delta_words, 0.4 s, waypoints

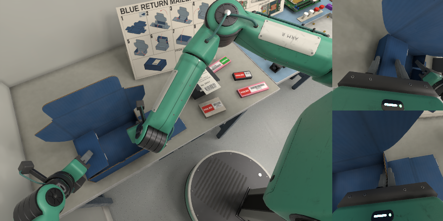R -94 651 273, -29 78 55, 88 -1 48, 2. L -264 600 121, -1 77 64, 74 -43 52, 45. Base. Camera 690, 1 89 45, 100 -2 0

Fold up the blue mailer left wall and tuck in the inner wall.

R down 3 near 1 tipaway 2 ccw 1 close 2 L left 11 down 27 away 23 tipnear 8 cw 3 tipleft 12 close 1 B500500500
